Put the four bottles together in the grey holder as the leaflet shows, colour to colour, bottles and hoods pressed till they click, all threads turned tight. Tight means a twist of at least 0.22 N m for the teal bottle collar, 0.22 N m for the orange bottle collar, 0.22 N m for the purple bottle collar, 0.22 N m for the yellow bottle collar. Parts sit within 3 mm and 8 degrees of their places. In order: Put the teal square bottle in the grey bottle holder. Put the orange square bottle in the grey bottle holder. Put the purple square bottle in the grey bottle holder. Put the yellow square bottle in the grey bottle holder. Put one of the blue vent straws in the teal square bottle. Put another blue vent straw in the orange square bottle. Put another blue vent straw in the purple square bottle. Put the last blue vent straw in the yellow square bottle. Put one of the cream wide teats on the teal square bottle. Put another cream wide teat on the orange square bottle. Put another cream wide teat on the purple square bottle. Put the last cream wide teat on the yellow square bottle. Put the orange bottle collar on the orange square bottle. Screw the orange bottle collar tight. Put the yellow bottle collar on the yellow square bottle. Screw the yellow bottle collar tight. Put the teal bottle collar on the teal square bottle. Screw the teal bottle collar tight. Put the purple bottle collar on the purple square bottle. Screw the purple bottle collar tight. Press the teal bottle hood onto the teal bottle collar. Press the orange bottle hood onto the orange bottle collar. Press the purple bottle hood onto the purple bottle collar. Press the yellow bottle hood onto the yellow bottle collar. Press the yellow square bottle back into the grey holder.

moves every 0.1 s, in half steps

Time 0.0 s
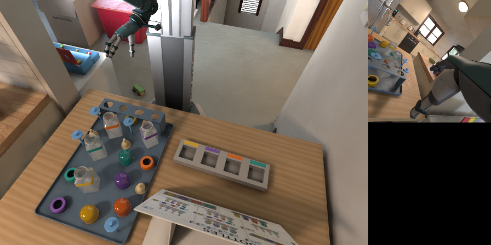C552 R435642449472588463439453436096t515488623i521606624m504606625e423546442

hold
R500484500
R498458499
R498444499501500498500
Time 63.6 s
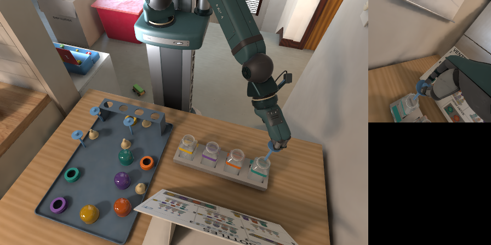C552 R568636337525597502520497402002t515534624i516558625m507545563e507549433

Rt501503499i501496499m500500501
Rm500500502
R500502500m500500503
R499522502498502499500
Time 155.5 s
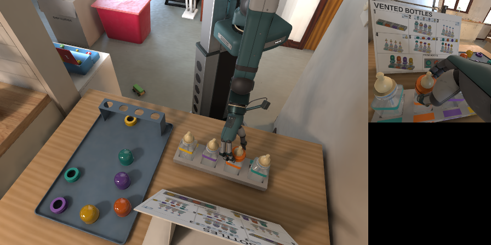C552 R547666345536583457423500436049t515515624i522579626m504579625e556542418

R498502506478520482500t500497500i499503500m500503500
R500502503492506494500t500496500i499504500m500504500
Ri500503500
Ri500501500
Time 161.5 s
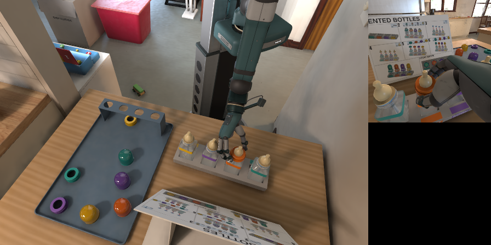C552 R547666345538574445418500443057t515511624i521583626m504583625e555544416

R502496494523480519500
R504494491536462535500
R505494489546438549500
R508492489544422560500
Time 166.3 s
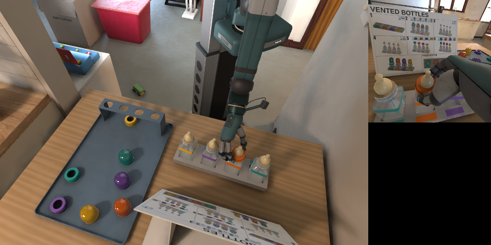C552 R547666345537580452421500439050t515516625i522580626m504580625e555543417

R498502506486512488500t500497500i500504500m500505500
Rt500497500
Ri500502500m500502500
Rt500497500
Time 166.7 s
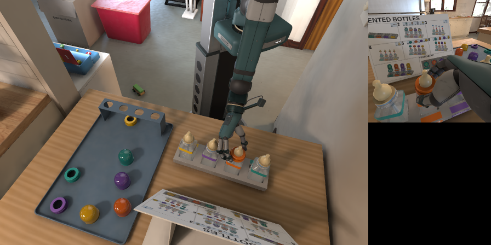C552 R547666346538575445418500443057t515512625i522584626m504584625e555544416

R502498497509492509500
R502496494523480519500
R504494491536462535500
R505492489545440551500i499499500
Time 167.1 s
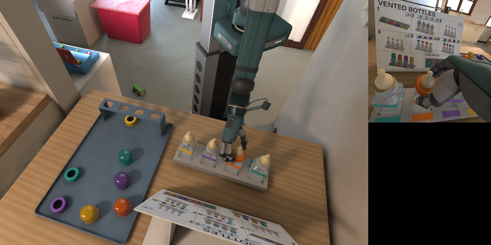C552 R547666345531590470433498426059t515510625i522584626m504584625e556541419

R507494490544422560500
R509496491534414563500
R511496495521410564500
R513498499510410566500
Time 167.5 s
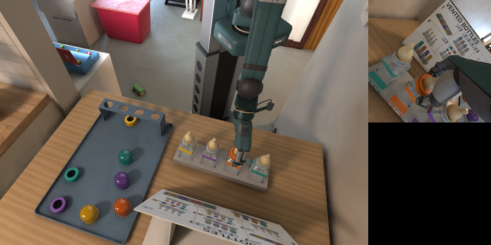C552 R548666345491600500493499400058t515510625i521583626m504584625e559539420

R512502504496412568500
R513506506484416572500
R510506510479432566500t501502500i500499500m500499500
R507506507478450553500t501506500i500497500m500498500
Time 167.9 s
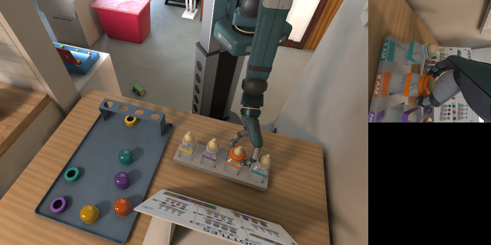C552 R548666345451582472549499413057t515511625i521583626m504583625e562540419

R502504504487478525500t500505500i500496500m500495500
R498500499505510489500i500496500m500495500
R495496494520538458500t500503500i500498500m500499500
R491496491525562437500t501507499i500496499m500499499
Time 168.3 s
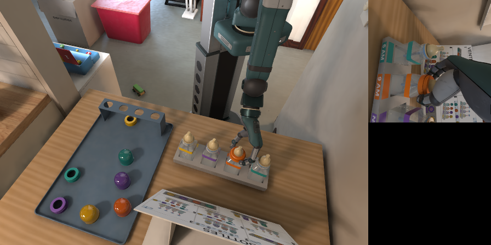C552 R548666345460590483536499407050t515515625i521580626m504580625e562540419

R489496492519578431500t501510499i500494499m500498499
R487496494509586431500
R488496499495590433500t501510499i500492499m500496500
R488498504483590437500
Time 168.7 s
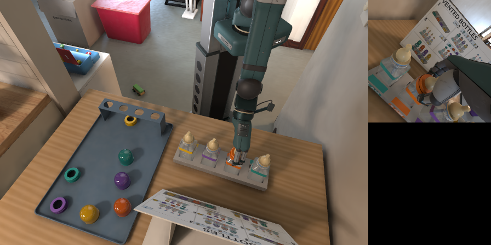C552 R548666345507600497470499405048t514516624i522579625m504580625e559539420

R490502508472588439500t502510499m500496500
R492504511460584438500
R492506511454570444500t501505500i499497500m500498500
R495506511458548459500t500499500i500501500m501500500
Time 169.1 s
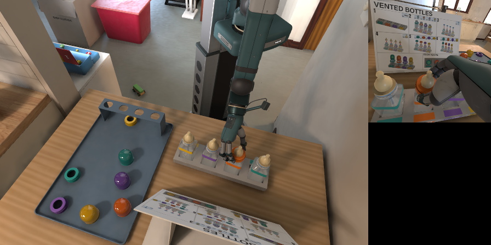C552 R547666345536582456423500436049t515516625i521579625m504579625e556542418

Rt500498500i500502500m500502500
R500498500507494507500t500496500i500504500m500504500
R503494495529468528500
R505494489541444546500i500502500m500501500
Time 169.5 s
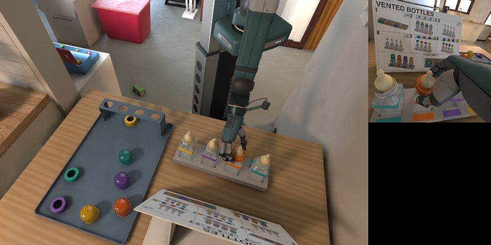C552 R547666345532589468431499428056t515512625i522583626m504583625e556541419

R506494487543430554500t500498500
R509494491534422556500
R511496495523418558500m500501500
R511498498512416560500
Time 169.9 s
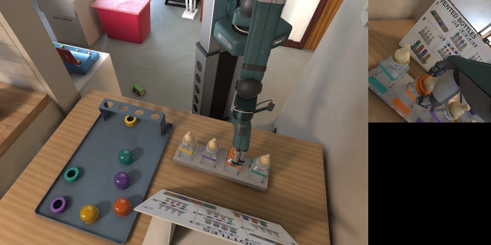C552 R548666345497600499485499401058t515511625i522584625m504583625e558539420

R512500501504416561500
R511504505494420564500
R510504507486432559500t500502500i499498500m500499500
R507504507484450547500t501506500i499496500m500498500
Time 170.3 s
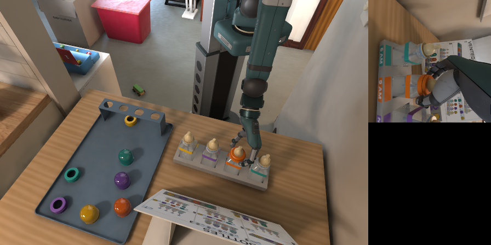C552 R548666345457588481540500408057t515511625i521583625m504583625e561539420

Rt500504500i500495500m500495500
R500502497503508492500t500503500i500496500m500495500
R495500494513534468500i500498500m501500500
R492496494516554450500t501506499i500497500m500501500
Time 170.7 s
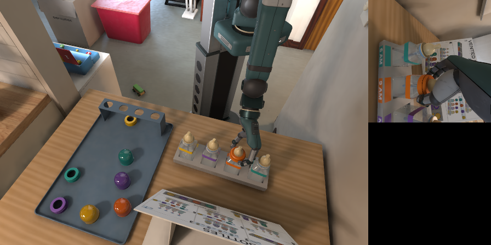C552 R548666345465593489529499404051t515514625i521580626m504580625e561539420

R491496496511568442500t501509499i500495500m500499500
R490496498505574445500
R488498499496576446500t501510499i499491499m500495500
R489500502488576448500
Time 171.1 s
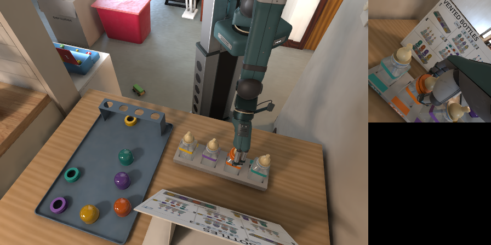C552 R548666345505600498473500404048t515516624i521579626m504580625e559539420

R491500506479574449500
R491502509471572451500t502508499i499493499m500497499
R493504510469562454500t501504500i500497500m500498500
R494504508471544465500t501500500i500501500m500499500
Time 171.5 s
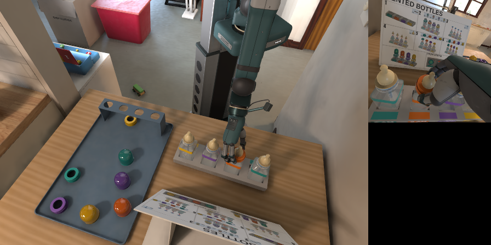C552 R548666345533589468430500428049t514516624i522580626m504580626e556540420

R494502508479528478500t501498500i500502500m500502500
Rt501496500i500504500m500504500
Rt501496500m500504500
Rt500496500m500502500
Rt500498500
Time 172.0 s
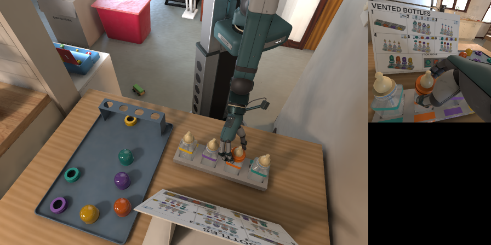C552 R547666345535585460425500434057t514512624i522584626m504584626e556542419

R501500498505494506500t501499500i499500500
R502498497516480516500
R503498492525462530500
R505496489531442543500
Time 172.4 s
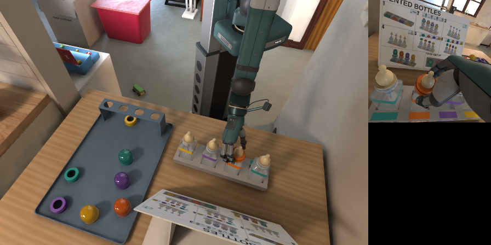C552 R547667345529592475436499423058t515511624i521584626m504584626e556540420

R509496491531430551500
R509496494524426553500
R508498496516432547500t500502500m500499500
R508500499508446537500t500508499i500496499m500497499
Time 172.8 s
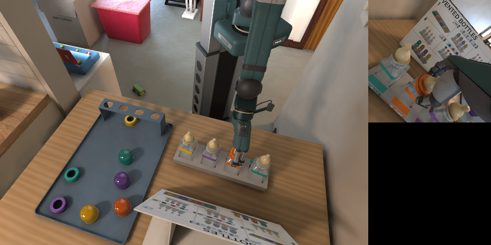C552 R548666344497600500484500401058t515511624i521584626m504584626e559539420

R506500499503466524500t500505500i500492500m500495500
R503500500500486510500t500504500i500496500m500495500
Rt500499500i501500500m500495500
Rt500502500i500498500m500499500
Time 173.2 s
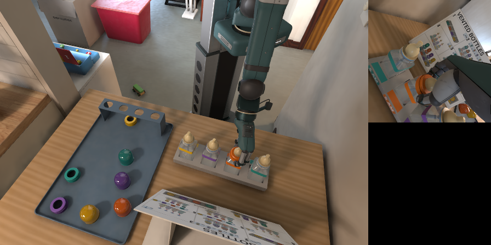C552 R548666344487599500500500400050t516514624i521580626m504578625e559539420

Rt500509499i500493499m500499499
Rt500516498i499489499m500497499
Rt501517497i500488498m500496499
Rt501518497i500487498m500494499
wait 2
R500500500500514490500
R497500500499528480500
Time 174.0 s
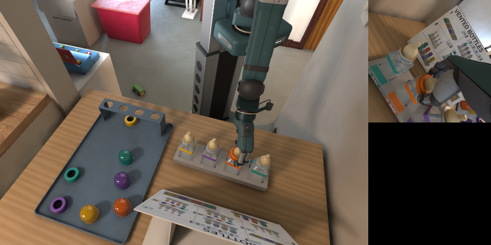C552 R548666344492600500493500400047t513516624i522578625m504578625e559539420

R496500499499532477500
R494500501496534478500
R493500503494534477500t507518497
R493500503493532478500t509518497i498489498
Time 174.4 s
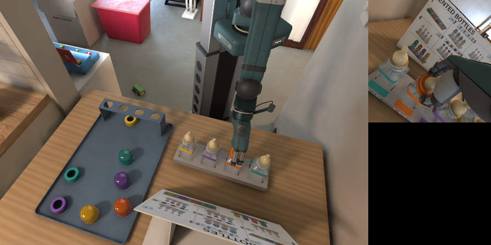C552 R548666344509600497468500405047t509516624i522577625m504579625e558540420

R493500503495520487500t511518497
hold
Rt513518497
hold
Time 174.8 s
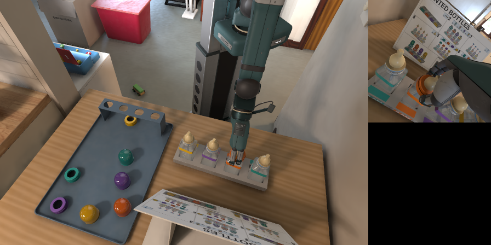C552 R548666344512599495464500407047t510516624i522578625m504579625e558540420

Rt510513499i498491499m500495500
Rt500505500i499497500m500498500
Rt494499500i500501500m500501500
Rt495497500i501503500m500503500
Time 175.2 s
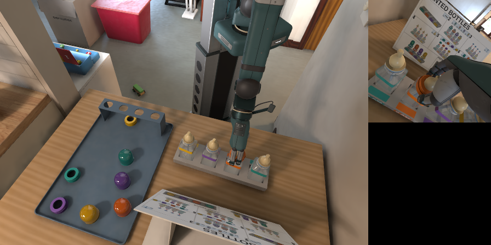C552 R548666344512599495463500407050t512515624i522579626m504580625e558540420

Rt496495499i500505500m500505500
Ri500504500
Rt500497500m500501500
Rt503499501
R500496500t504495501i499505500m500504500
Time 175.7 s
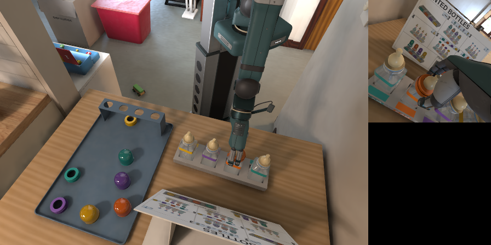C552 R548667345512599495463500407058t510510624i522583626m504583625e558540420

R500474500t504496500
R500446500
R497424505i500501500
R490414510500502500500t501499500
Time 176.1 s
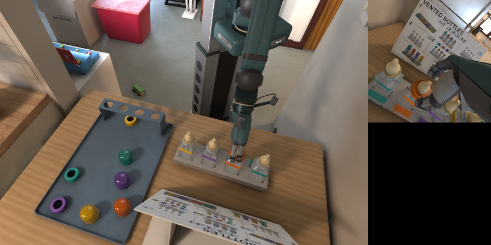C552 R547656345512599495463500407067t514506624i521588626m504588625e559533427

R478426524500508497500
R464446538498516496500
R447470555493524495500
R435490569492528494500
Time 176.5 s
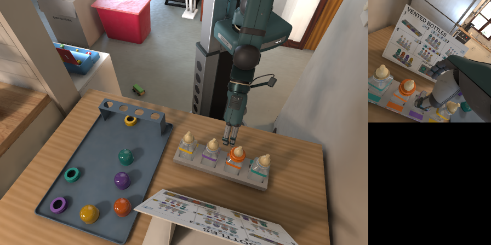C552 R540644353514599490452498412067t515505624i521588626m504588625e559525440

R431508574490532493500
R430518573489534495500
R430522568487534494500
R434526566487532494500
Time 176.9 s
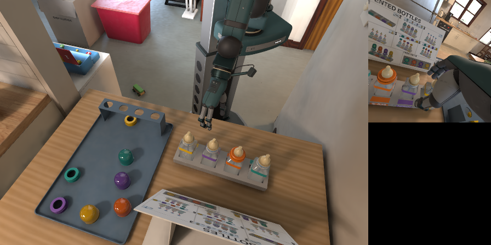C552 R526646368515596478432494427068t515505624i521588626m504588625e554524445

R434526563488532496500
R433524561486534495500
R434524556486534495500
R435524555486532495500
